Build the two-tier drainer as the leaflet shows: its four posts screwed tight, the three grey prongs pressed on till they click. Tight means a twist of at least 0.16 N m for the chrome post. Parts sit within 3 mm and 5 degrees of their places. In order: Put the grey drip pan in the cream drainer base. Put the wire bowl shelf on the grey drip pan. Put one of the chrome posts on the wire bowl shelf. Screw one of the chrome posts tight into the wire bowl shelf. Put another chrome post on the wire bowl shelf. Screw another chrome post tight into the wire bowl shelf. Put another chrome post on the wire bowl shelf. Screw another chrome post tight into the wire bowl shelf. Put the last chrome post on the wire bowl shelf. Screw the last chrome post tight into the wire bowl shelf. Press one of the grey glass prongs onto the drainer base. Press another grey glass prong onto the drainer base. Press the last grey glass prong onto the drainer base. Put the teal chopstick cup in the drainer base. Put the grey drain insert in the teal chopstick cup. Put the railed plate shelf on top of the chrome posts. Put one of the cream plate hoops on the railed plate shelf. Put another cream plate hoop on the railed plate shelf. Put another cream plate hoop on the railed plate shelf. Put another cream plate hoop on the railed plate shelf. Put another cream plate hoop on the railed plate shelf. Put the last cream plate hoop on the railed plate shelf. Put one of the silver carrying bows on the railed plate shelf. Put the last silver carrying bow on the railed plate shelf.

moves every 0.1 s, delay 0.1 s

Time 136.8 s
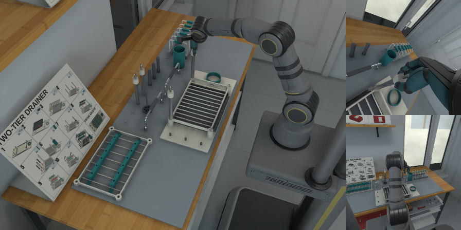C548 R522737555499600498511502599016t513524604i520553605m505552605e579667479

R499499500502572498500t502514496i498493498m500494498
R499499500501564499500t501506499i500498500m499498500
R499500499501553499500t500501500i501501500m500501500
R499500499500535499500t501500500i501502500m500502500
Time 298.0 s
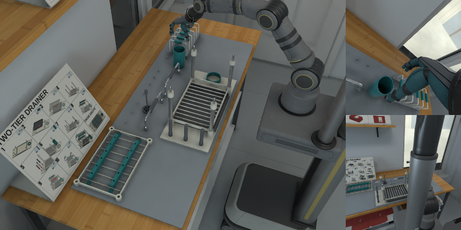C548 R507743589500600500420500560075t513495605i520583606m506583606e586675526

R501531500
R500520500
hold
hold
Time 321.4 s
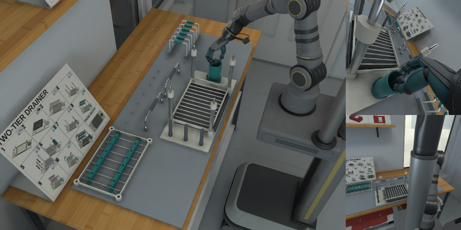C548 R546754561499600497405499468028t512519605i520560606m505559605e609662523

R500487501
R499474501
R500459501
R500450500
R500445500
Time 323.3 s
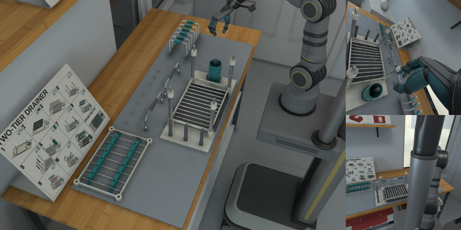C548 R547716561499600498405499468028t513519605i520560606m505560605e617658512

Rt500459490i498539489m499539492
Rt499465486i497533487m498536489
Rt500477486i498521488m498527487
Rt501489491
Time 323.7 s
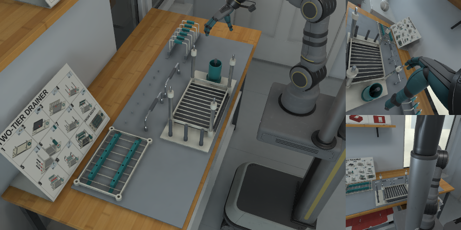C548 R547716561499600497405499468081t512480598i519600597m504596600e617658512

hold
Rt501499498
B500503500
B500513500
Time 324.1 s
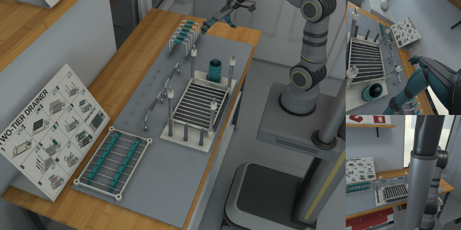C548 R547716561499600497405499468081t513469590i518610590m503610591e617658512

B500528500
B500543500
B500554501
B500560501
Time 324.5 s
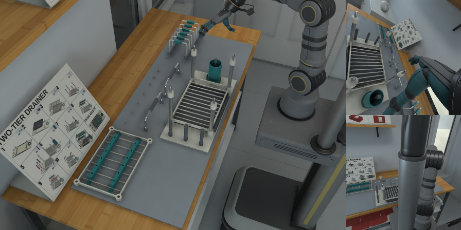C548 R543716552499600497405498468081t513469589i518610590m503610591e614658503

R499500500 B500563500
B500562500
B500557500
B500547500
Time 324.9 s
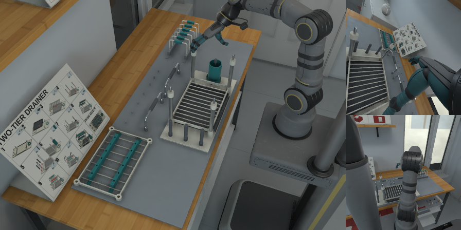C548 R534716528499600498405499468081t513469589i518610590m503610591e605658480

B500535500
B499520500
hold
hold
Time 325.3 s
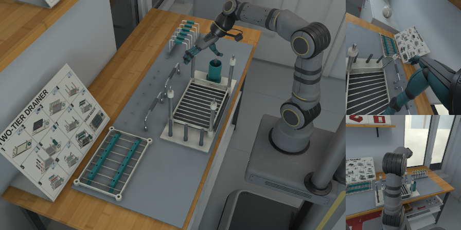C548 R528716514500600498405499468081t513469589i518610590m503610591e599658466

hold
hold
hold
hold
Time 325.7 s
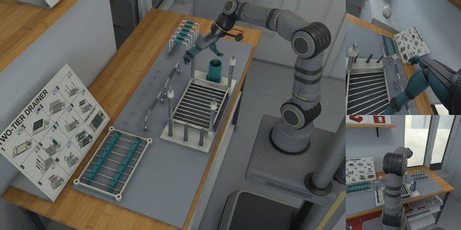C548 R528716514499600497405499468081t513469589i518610590m503610591e599658465

hold
R488501490500504500500t500504504i500495504m500495504
R476502479500508500500
R461503466500512500500t500504504i500495504m500495504
R452504458501515500500
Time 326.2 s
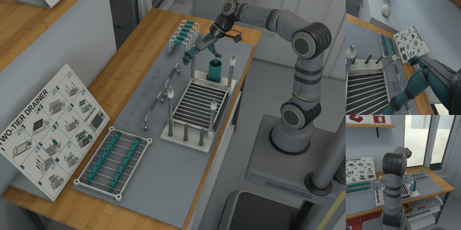C548 R526717512499600497404499470081t513472592i518606593m503607594e599658465

R446505454501517500500t500499499i500499500m501500500
R443505451501518500500t500502501i500497502m500499501
R442505450501519500500t500501500i500501500m500501500
R442504449501519500500i500499501m500499501
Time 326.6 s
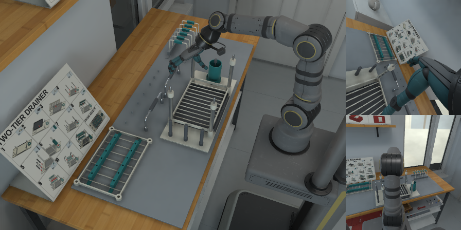C548 R511718499500600498401500487081t513473593i518603595m504605596e599657462

R442504449500519501500t500500501i500501500
R441504449500519501500t500501501i500498501
R441505450500518501500t500504503i500496502m500498501
R442507451501518501500t499500500i500500499m500500499
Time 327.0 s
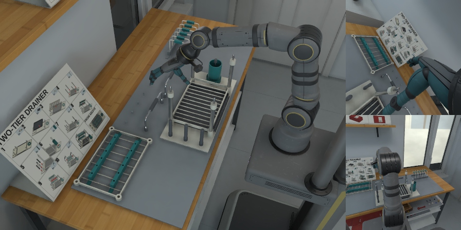C548 R494720484501600499400501506081t513475595i518604595m504604596e593658462

R444512453501516501500t500499499i500502499m500501499
R446517455501515501500
R449524459501513501500t500499499
R452531463501512502500
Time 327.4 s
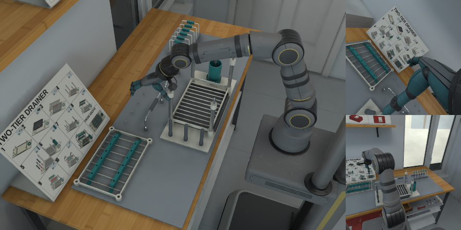C548 R479722471501600499402501522081t513475595i518603595m504604596e580663461

R455539467501509502500
R458545471501507502500
R461552475
R464558478501503501500
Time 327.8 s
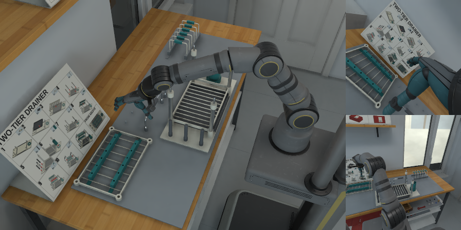C548 R463733458500600499406500534081t513475594i518604595m504604596e566671457

R465563480
R467565482501501501500
R469563484
R473560486501500502500
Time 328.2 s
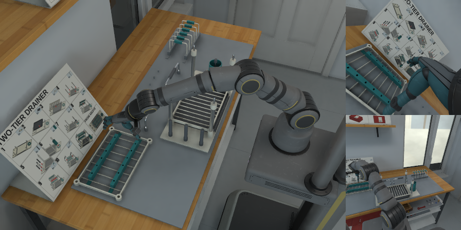C548 R452750451499600500407499536081t513475594i518604595m504604596e554684452

R479553490
R486546493
R492537497
R496530499
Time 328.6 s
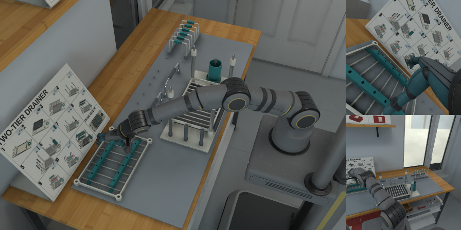C548 R445767447498600501407498536081t513475594i518604595m504604596e546698449

R499519500
hold
R500504501
hold
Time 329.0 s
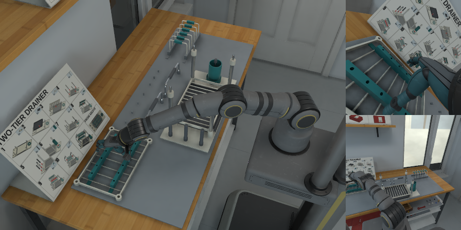C548 R444775446498600501407497536081t513475594i518604595m504604596e544703448

hold
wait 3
R501499501
hold
R502498501
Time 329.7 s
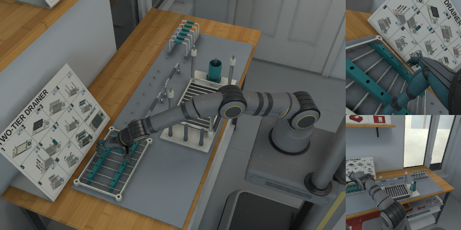C548 R444775447498600501407497536081t513475594i518604595m504604596e544704448

hold
R501499501
hold
hold
R500507501
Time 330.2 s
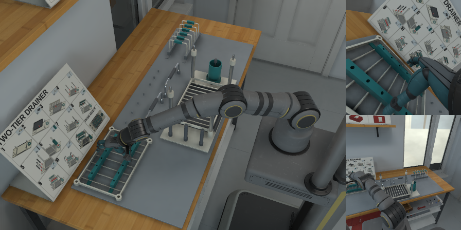C548 R444775447498600501407497536081t513475594i518604595m504604596e544703448

R501513501
R501518501
R501517501
R500512501
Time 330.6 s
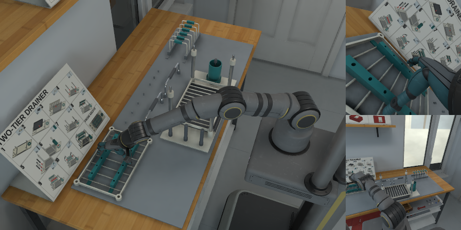C548 R444779447498600501407497536081t513475594i518604595m504604596e544705448

hold
R500502501
Rt500502501i500496502m500498502
Rt500504503i500494504m500495504
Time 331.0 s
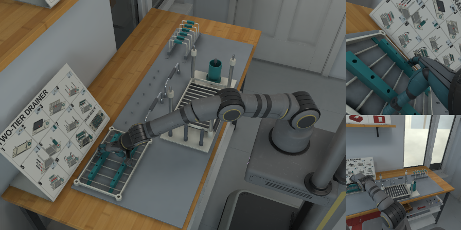C548 R444781447498600501407497536081t513475594i518604595m504604596e544707447

hold
Ri500496503m500495504
Rt500496498i500501500m500495504
Rt500496497m500494503
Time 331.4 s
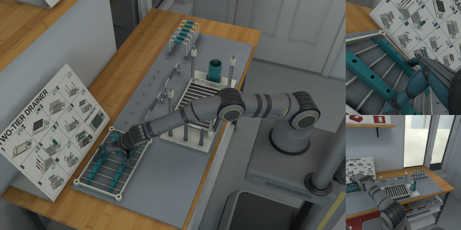C548 R444781447497600501407497536081t513478597i518599598m504599601e544707447

Ri500500499m500493503
Rt500503501i500495502m500497500
Rt500508505i500492504m500496501
Rt500513507i500490505m500494501
Rt500511505i500490504m500494501
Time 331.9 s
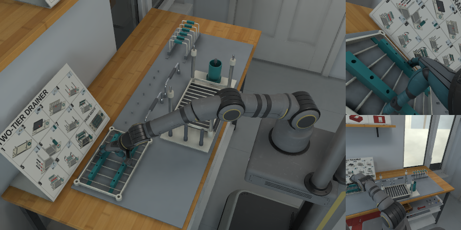C548 R444781447497600501407497536081t513478597i518597599m504596602e544707447

Rt500511504i500489504m500492502
Rt500509503i500488504
Rm500492502
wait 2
R501490500
R501481500
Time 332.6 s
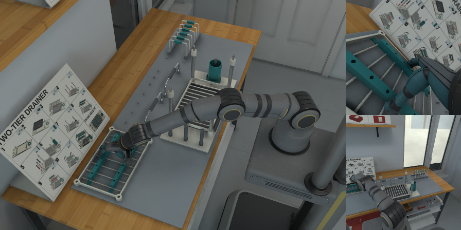C548 R444781447497600501407497536081t513482599i518596600m504595603e544706447

R501471501
R500467501t499506502m500491502
R500469501
R500475501
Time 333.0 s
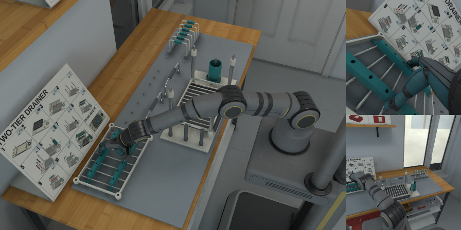C548 R444775447497600501407497536081t514482599i518596600m504595603e545703448

R500482501
Rt498505502
hold
R501497501
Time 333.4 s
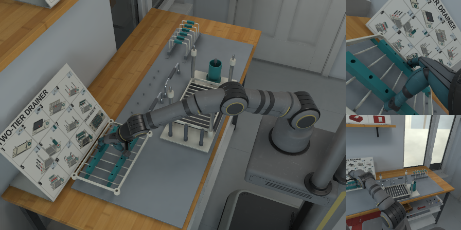C548 R444769447498600501407497536081t514482599i518596600m504594603e545700448

hold
hold
hold
R501483501
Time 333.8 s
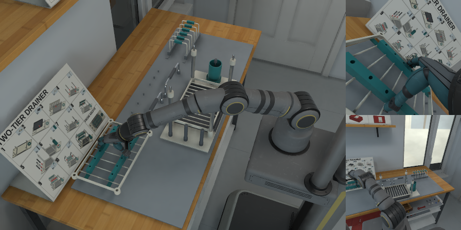C548 R444769447498600501407497536081t513481599i518595600m504594603e545700448

R501465501
R501445501499500501500
R501433501t498505501
R501426501
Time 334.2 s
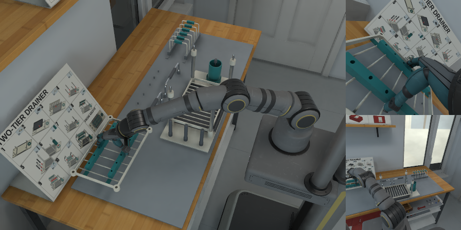C548 R444762447497600501407497536081t513481599i518595600m504594603e547697449

R502423502499500501500
R505426505
R509430508
R515439513499500501500
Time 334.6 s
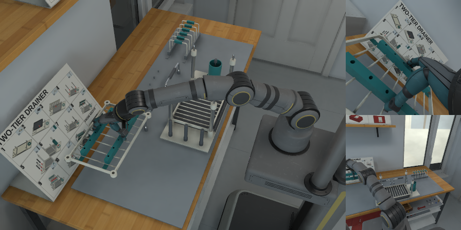C548 R444740447496600500407497536081t513482599i518595601m504594603e549691450

R521447517
R529456524
R535465529i499489504
R543475535
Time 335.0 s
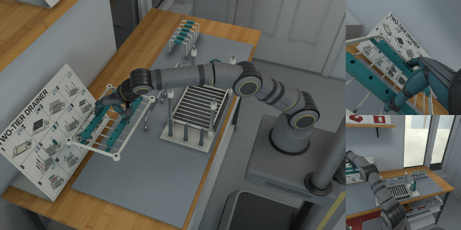C548 R449723451495600499407496536081t513482599i518595601m504594603e555682453

R549483540
R555491544
R558496547
R560499548
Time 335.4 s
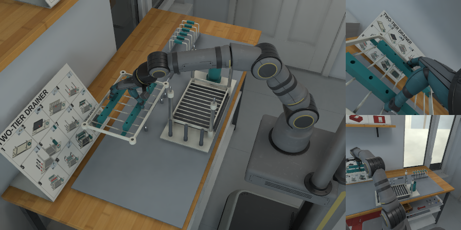C548 R462717462495600499407495536081t513482599i518595601m504594603e569669457

R561500549
R562500550
R562501550
R561501550
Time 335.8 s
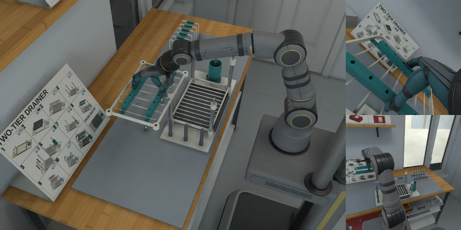C548 R480717477495600499407495536081t513482599i518595601m504594603e585660460

R561501550
R560500550
R561500550
R560500550
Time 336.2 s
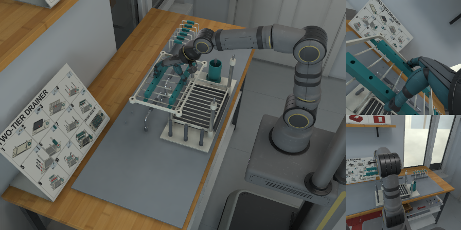C548 R499717492495600499407495536081t513482599i518595601m504594603e599657459

R560501549
R557501547i499488504m501491502
R552501543
R542503535
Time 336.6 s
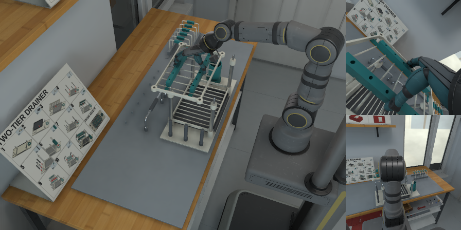C548 R517718506495600499407496536081t513482599i518595601m504594604e608657457

R531507526
R519511516
R510514509
R505511505
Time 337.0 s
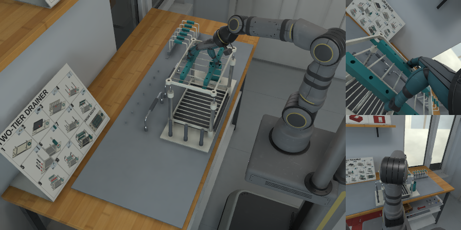C548 R528720515495600499407496536081t513482599i517595601m504594604e611657457

hold
hold
hold
hold
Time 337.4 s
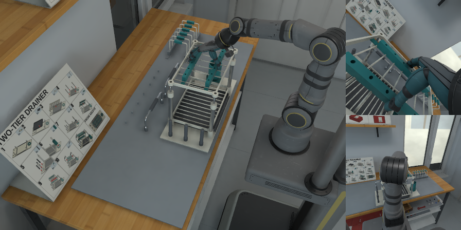C548 R529723517495600499407496536081t513482599i517595601m504594604e610657457

hold
hold
R499499500
R498499500
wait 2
Ri500487504m500491501
R500499500
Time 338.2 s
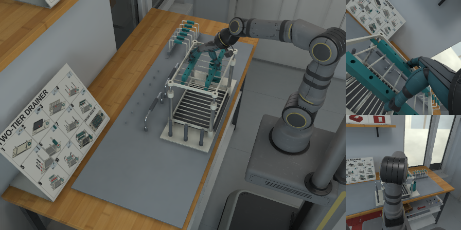C548 R529723516495600499407496536081t513482599i517595601m504594604e610657457

hold
hold
R500503500500499501500
R500507500
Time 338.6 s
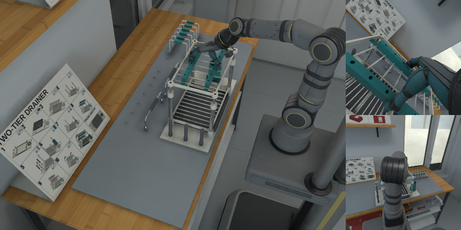C548 R529723516495600499407496536081t513482599i518595601m504594604e610657457

R500510500501499501500
R500510500
hold
hold
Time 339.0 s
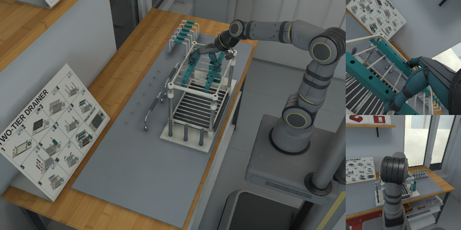C548 R529725516494600500407495535081t513482599i518595601m504594604e610657457

R500501501
hold
hold
hold
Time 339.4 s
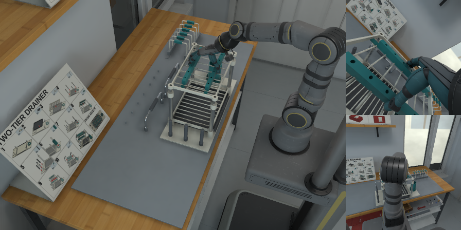C548 R529726516494600500407495535081t513482599i518595601m504594604e610657457

R499503500
R499507500
R500511500
R500512500
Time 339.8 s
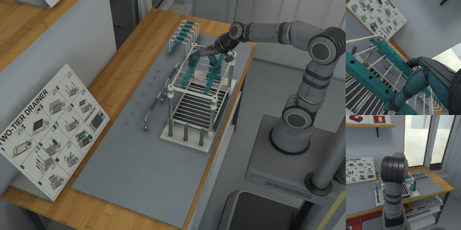C548 R529728516494600500407495535081t513482599i518595601m504594604e609657458

R500512501
R500512500t502503502i500490503m500493501
R500509500t499501500i500497501m500498500
Rt499500500i500501500m500501500
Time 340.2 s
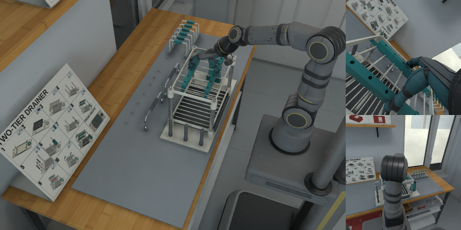C548 R529731516494600500407495535081t514481598i518595601m504594604e608657458

Rt499500499i500501499m500501499
Rt498498499i500501499m500501499
R499501501t497497498i500501498m500502498
Rt498495496i500505496m500507495
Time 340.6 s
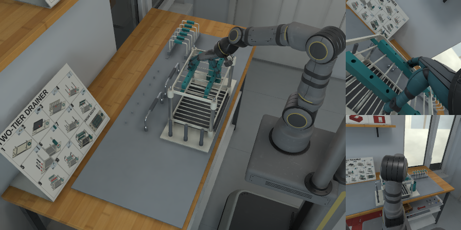C548 R529732516494600500407495535081t513479597i518598599m504596602e608657459

Rt498493495i500507495m500509493
Rt500495495i500505497m500507495
Rt501497497m500503498
Rt501499499
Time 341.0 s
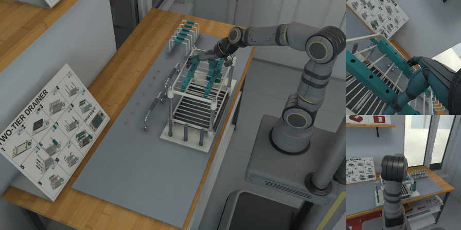C548 R529732516494600500407495535081t512471591i518604595m504605596e608657459

Rt501501501
Rt500502502
hold
Rt500501501
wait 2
R499490500
R499480501
R500470501t500501501
R500465501
